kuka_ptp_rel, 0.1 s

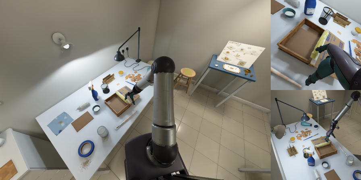R joints 12 49 14 101 -141 -21 110, 524 86 95, -28 5 -96, 79 58 -20, 96, tips 15 -13 123, 24 105 124, 6 107 125, -10 40 66, -22 39 59. Torso joints 726. Base. Camera 19 138 848, 64 -14 -76, -21 -98 0

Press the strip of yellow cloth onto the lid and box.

PTP_REL {A1 0.04, A2 -0.08, A3 0.03, A4 0.12, A5 0.03, A6 0.04, A7 -0.05}
